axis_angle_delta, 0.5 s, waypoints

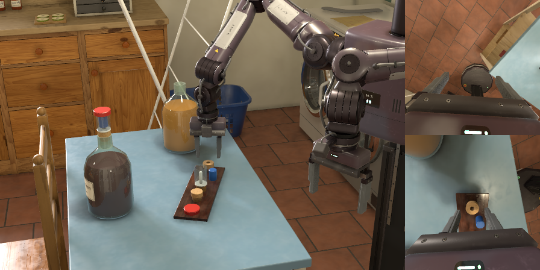R 258 -520 74, 0 0 -100, -64 77 0, 56. L 499 114 275, 0 0 -100, 0 -100 0, 110. Base. Camera 1452 694 919, -63 -66 -42, -71 70 -2

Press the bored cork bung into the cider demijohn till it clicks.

right position: 0.0 -0.1 -2.5
left position: 0.0 0.0 0.0; rotation: -0.99 0.15 -0.02 0.1
base: 0.0 0.0 0.0
